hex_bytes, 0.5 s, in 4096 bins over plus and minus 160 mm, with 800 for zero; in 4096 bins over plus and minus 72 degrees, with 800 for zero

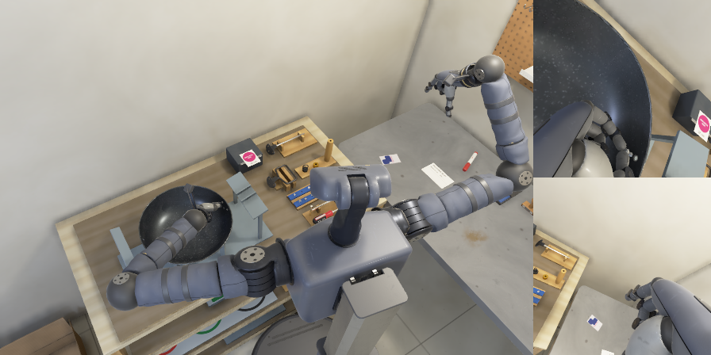R 550 918 1040, 0 100 0, -35 0 94, 72, tips 15 -12 123, 15 106 124, 6 44 74, -10 40 66, -21 39 59. L -152 1289 896, 65 44 61, 71 -63 -31, 0, tips 17 -36 106, 19 -53 108, 7 -45 64, -10 -43 56, -21 -42 52. Base. Camera 1478, 1 78 62, 100 -2 0

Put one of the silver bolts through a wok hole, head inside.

8008008008008008004178008008008008008008008008008008008008008008007F17FD85082A7BD7FCFFE800800800800800800800800800800800800800800800800800800
